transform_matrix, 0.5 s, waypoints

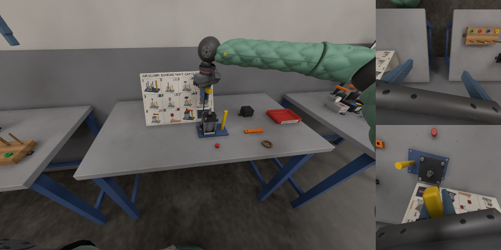R 709 -12 200, 0 0 -100, -63 78 0, 17. L 546 656 448, 0 0 -100, 0 100 0, 110. Base. Camera 145 13 502, 76 8 -65, 10 -99 0
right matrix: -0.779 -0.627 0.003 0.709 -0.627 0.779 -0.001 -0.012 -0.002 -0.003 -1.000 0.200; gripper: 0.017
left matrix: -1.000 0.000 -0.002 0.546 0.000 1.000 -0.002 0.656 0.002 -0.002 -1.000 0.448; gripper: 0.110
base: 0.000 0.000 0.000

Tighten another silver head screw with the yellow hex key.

right matrix: -0.836 -0.549 0.000 0.709 -0.549 0.836 -0.002 -0.012 0.001 -0.002 -1.000 0.197; gripper: 0.001
left matrix: -1.000 0.000 -0.001 0.546 0.000 1.000 -0.001 0.656 0.001 -0.001 -1.000 0.448
